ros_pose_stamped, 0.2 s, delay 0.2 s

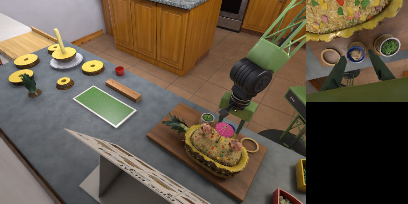R 688 207 63, 1 0 -100, 72 -70 0, 62. Base. Camera 1017 661 650, -5 -72 -69, -100 8 -1
pose: {position: {x: 0.6882, y: 0.2073, z: 0.0627}, orientation: {x: -0.922, y: -0.388, z: -0.003, w: 0.001}}
gripper: {position: 0.0620}
base: {forward: 0.0000, left: 0.0000, turn_left: 0.000}

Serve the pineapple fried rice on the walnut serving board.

pose: {position: {x: 0.7549, y: 0.1356, z: 0.0836}, orientation: {x: -0.922, y: -0.388, z: -0.003, w: 0.001}}
gripper: {position: 0.0670}
